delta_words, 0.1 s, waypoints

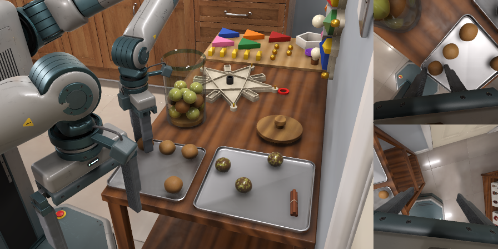R -159 470 401, 0 100 0, -67 0 -74, 128. L -147 604 811, 0 100 0, 50 0 -86, 52. Base. Camera 636, -3 56 83, 100 5 0

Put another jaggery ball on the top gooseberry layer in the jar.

R right 0 tipaway 0 L right 1 close 5 B500500500
